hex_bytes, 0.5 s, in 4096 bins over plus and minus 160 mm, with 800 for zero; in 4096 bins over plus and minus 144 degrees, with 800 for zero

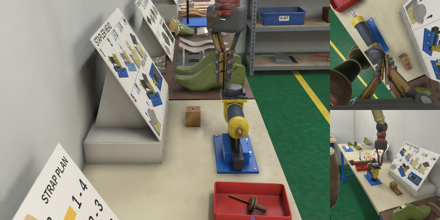R 146 365 1101, -1 100 1, -87 -1 49, 3. Base. Camera 1355, -1 39 92, 100 3 0

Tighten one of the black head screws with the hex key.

80D7DD7C5801801A0CFFF800800800
